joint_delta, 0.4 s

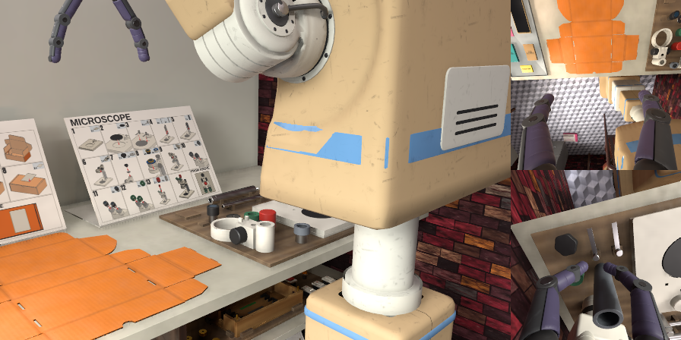R joints 97 64 -122 88 -63 3 39, 355 -497 73, 0 0 -100, 26 97 0, 23, tips 0 -20 146, 0 19 146. L joints 159 25 -135 98 -78 56 -126, 350 289 439, 0 0 -100, 0 -100 0, 126, tips 0 75 146, 0 -74 147. Torso joints 535. Base. Camera -399 668 452, 70 -67 -24, -69 -73 1

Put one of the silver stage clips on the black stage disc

R442476495464552495500501t500500500i500500500 L500501500501500500501500 B500500500
